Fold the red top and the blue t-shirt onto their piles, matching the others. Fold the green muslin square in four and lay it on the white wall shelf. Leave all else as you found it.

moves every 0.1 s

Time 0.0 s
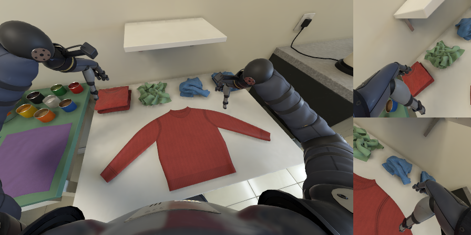C554 R554599352500600500493500600096t515488623i521606624m504606625r487607622l472604602e615587287 L427576343500600500507500400096t515512623i521394624m504394625r487393622l472396602e375567273

hold
B495500503
B483500512
B468499523
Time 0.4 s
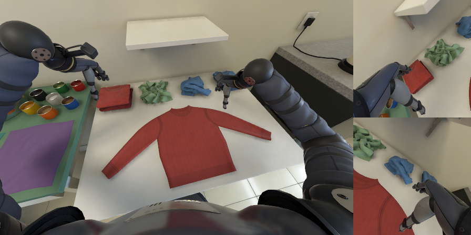C554 R554599352500600499493501600096t515488623i521606624m504606625r487607622l472604602e615587285 L427576342500600499507499400096t515512623i521394624m504394625r487393622l472396602e374567271

R499497496 L499497495 B455499533
L498497495 B447498537
B446498538
R500500500 B451498535
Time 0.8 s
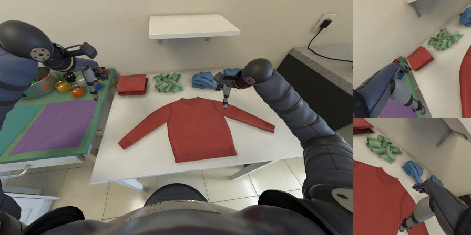C553 R554598353500600500493500600096t515488623i521606624m504606625r487607622l472604602e615587288 L426576343500600500507500400096t515512623i521394624m504394625r487393622l472396602e375567273

L501501501 B461499527
B475499516
R502502502 L502501503
hold
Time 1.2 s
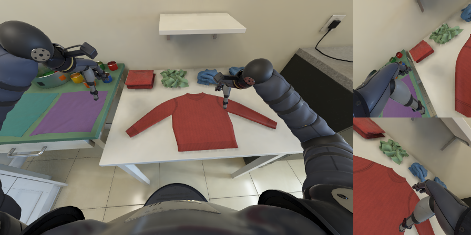C553 R554598353500600501493499600096t515488623i521606624m504606625r487607622l472604602e615587288 L427575343500600501507501400096t515512623i521394624m504394625r487393622l472396602e375567274

L501502504
hold
hold
hold
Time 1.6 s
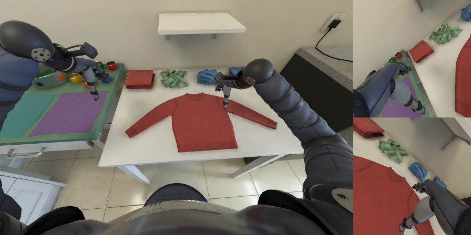C553 R554598353500600500493500600096t515488623i521606624m504606625r487607622l472604602e615587287 L427576343500600500507500400096t515512623i521394624m504394625r487393622l472396602e375567273

hold
hold
hold
R500500499 L500500499
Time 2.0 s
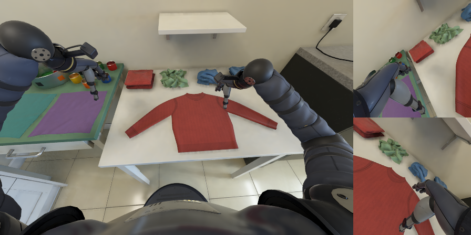C554 R554599352500600500493500600096t515488623i521606624m504606625r487607622l472604602e615587287 L427576343500600500507500400096t515512623i521394624m504394625r487393622l472396602e375567273

Re501496497 Le499496497
Re501494496 Le498494496
Re501492495 Le498493495
Re501492494 Le498493495
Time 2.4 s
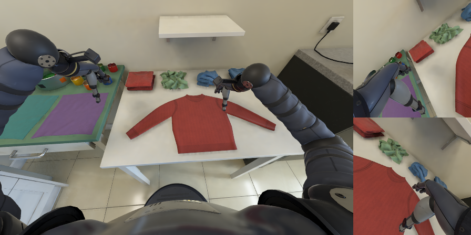C554 R554603352500600500493500600096t515488623i521606624m504606625r487607622l472604602e615589286 L427580343500600500507500400096t515512623i521394624m504394625r487393622l472396602e374569271

Re502490493 L500500500e498490494
R500501500e502489493 L500501500e498489493
Re501488493 Le498488493
Re501487492 Le498487492
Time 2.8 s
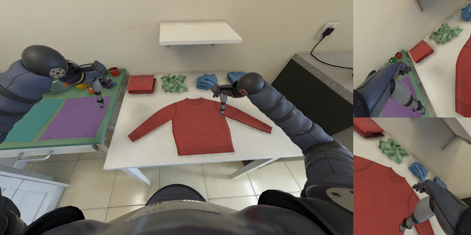C554 R554610352500600500493500600096t515488623i521606624m504606625r487607622l472604602e616592283 L427587343500600500507500400096t515512623i521394624m504394625r487393622l472396602e373572269

Re501486492 Le498486492
Re501486492 Le498485492
Re501486492 Le498485493
Re501485493 Le499486493
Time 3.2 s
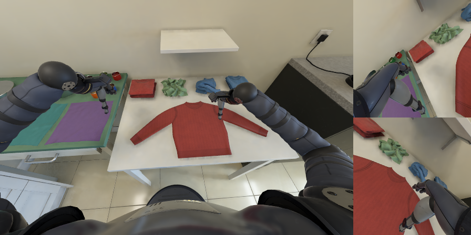C554 R554619352500600500493500600096t515488623i521606624m504606625r487607622l472604602e616595279 L427597343500600500507500400096t515512623i521394624m504394625r487393622l472396602e372575266

Re500485493 Le499486494
Re500486493 Le499485494
Re499486494 Le499485494
Re499486494 Le500486494
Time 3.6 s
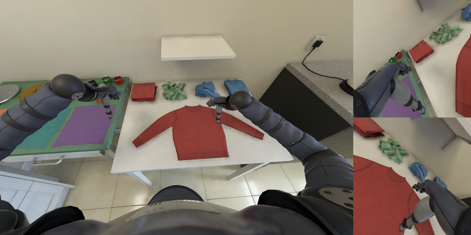C554 R554627352500600500493500600096t515488623i521606624m504606625r487607622l472604602e616596277 L427604343500600500507500400096t515512623i521394624m504394625r487393622l472396602e372576263

Re499485494 Le500485495
Re499487495 Le500486496
Re499489496 Le500489496
R500499500e499491496 Le500492497
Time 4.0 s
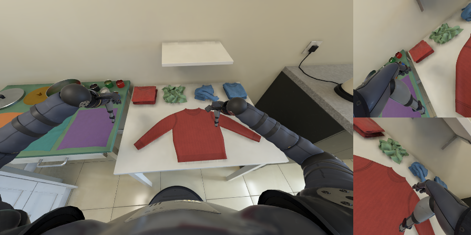C554 R554636352500600500493500600096t515488623i521606624m504606625r487607622l472604602e616600274 L427613343500600500507500400096t515512623i521394624m504394625r487393622l472396602e372579261

Re499493497 L500499500e500493498
Le501496499
hold
hold
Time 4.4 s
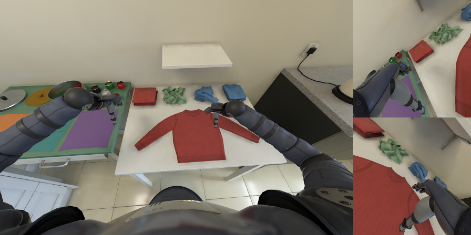C554 R554638352500600500493500600096t515488623i521606624m504606625r487607622l472604602e615600274 L427616343500600500507500400096t515512623i521394624m504394625r487393622l472396602e372580260

hold
hold
R501499502t500506501i500494501m500493500r500493500l500495503 L506500502t500494501i500506501m500507500r500507500l500505503
R502500505t500512501i500488501m500488500r500488500l500491505 L514501504t500489501i500512501m500512500r500512500l500509505
R504502508t500511501i500487501m500488500r500488500 L523503507t500488501i500513501m500512500r500512500
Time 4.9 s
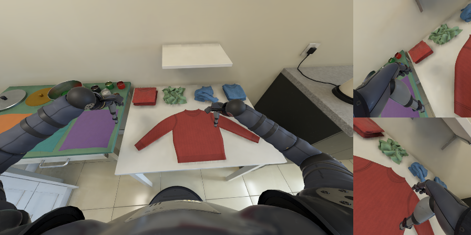C554 R554638354500600500493500600091t515494624i521599626m504600625r488600622l472600605e615600274 L429616344500600500507500400091t515506624i521401626m504400625r488400622l472400605e374581263

R505503511t500513500i500488500m500488500r500488500l501490504 L530504510t500487500i500512500m500512500r500512500l501510504
R505503512t500512500i500489500m500488500r500488500l501490503 L534506511t500488500i500511500m500512500r500512500l501510503e522513527
R505504513t500512500i500489500m500488500r500488500l501491502 L536508512t500488500i500511500m500512500r500512500l500509502e524512527
R505504512t500513500i500489500m500488500r500488500l500487501 L535510512t500487500i500511500m500512500r500512500l500513501
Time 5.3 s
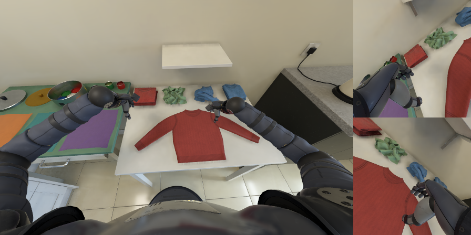C554 R556640358500600500493500600061t515509624i521584626m504585625r488585622l473587609e614600276 L443619348500600500507500400061t515491624i521416626m504415625r488415622l473413609e383587274

R505505512t500504500i500499500m500499500r500495500l500494500 L535511512t500496500i500501500m500501500r500505500l500506500
R504505511t501515498i500493499m500497499r500495500l500495500 L533512511t501485498i500507499m500503499r500505500l500505500
R504506511t500502500i500496500m500496500r500497500l500498500 L532513511t500498500i500504500m500504500r500504500l500502500
R504506510t500502500m500495500 L531514511t500498500m500505500
